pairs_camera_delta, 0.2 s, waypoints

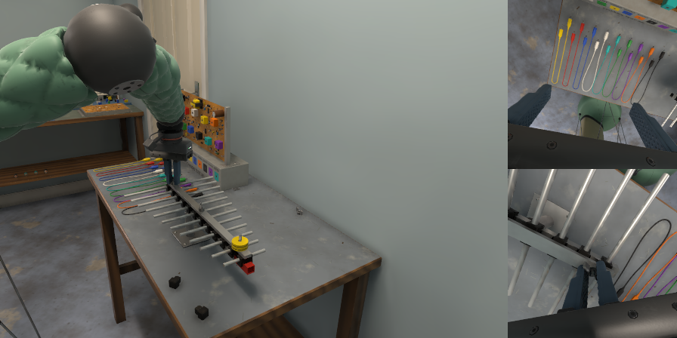R -238 32 1076, -3 93 37, -97 -12 22, 13. L -423 -313 1294, -3 93 38, 61 32 -72, 110. Camera 577, 3 -93 -38

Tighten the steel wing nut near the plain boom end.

R: position x=+1 y=+0 z=+0 rotation rx=-0.1 ry=+0.0 rz=+0.2 grip=+16 | L: position x=+0 y=+0 z=+0 rotation rx=+0.0 ry=+0.1 rz=+0.0
